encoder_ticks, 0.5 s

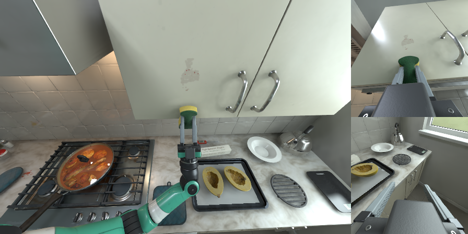R joints 0 13 98 0 -54 0, 534 -200 1112, 84 0 -54, 0 -100 0, 80. L joints -4 23 85 41 58 -80, 465 303 1442, 34 54 77, 84 -54 0, 30. Torso joints 562. Base. Head 55 41. Camera 248 69 1727, 43 62 -66, 82 -57 0
2048,2192,3168,2048,1436,2048,80,2003,2311,3018,2517,2706,1141,30,562,0,0,2048,2677,2518

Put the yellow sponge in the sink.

2048,2192,3168,2048,1436,2049,80,1959,2272,2866,2475,2879,1234,27,562,0,0,2048,2677,2518
